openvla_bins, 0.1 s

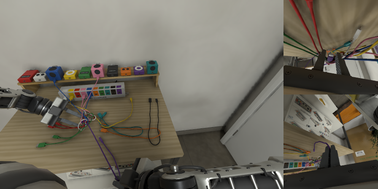R -67 252 359, -64 37 67, -36 62 -69, 2. L -280 116 551, 78 47 40, 31 -86 40, 27. Base. Head 25 42. Camera 503, 0 -74 -67

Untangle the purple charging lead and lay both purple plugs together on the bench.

128 128 128 128 128 128 0 128 128 128 128 128 128 63 128 128 128 128 128
